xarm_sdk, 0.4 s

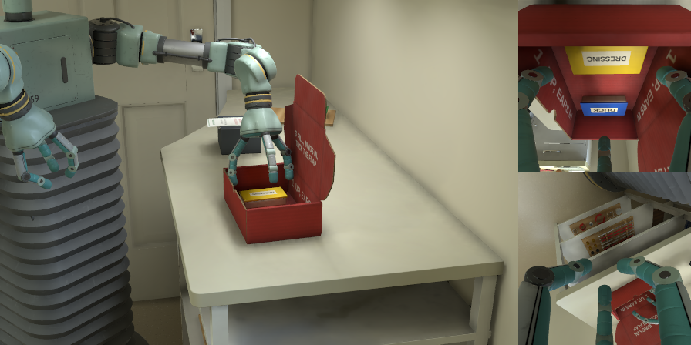R 429 -217 169, -1 43 -90, -3 90 43, 35, tips 0 -26 146, 22 13 146, -22 12 146. L 602 190 78, 30 -22 -93, 15 97 -19, 131, tips 0 74 146, 63 -37 146, -63 -37 147. Base. Camera 1481 -909 641, -59 72 -37, 78 63 0
right.set_servo_cartesian([428.6, -216.5, 169.0, 154.8, 0.2, -178.1])
right.set_gripper_position(208)
right.move_thumb(0.0, -25.6, 146.4)
right.move_index(22.2, 12.7, 146.4)
right.move_middle(-21.6, 12.4, 146.3)
left.set_servo_cartesian([602.4, 189.9, 77.8, -168.6, 19.1, 174.9])
left.set_gripper_position(782)
left.move_thumb(0.0, 73.7, 146.1)
left.move_index(63.5, -36.8, 146.4)
left.move_middle(-63.0, -36.8, 147.1)
base.move(0.0, 0.0, 0.0)

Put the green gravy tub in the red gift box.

right.set_servo_cartesian([428.5, -216.9, 169.0, 154.9, 0.2, -178.2])
right.move_thumb(0.0, -25.7, 146.1)
right.move_index(22.2, 12.3, 146.6)
right.move_middle(-22.0, 12.5, 146.4)
left.set_servo_cartesian([525.7, 218.3, 138.1, -168.7, 19.2, 178.0])
left.set_gripper_position(788)
left.move_thumb(0.0, 74.5, 146.1)
left.move_index(63.8, -36.9, 146.3)
left.move_middle(-63.4, -36.9, 147.0)
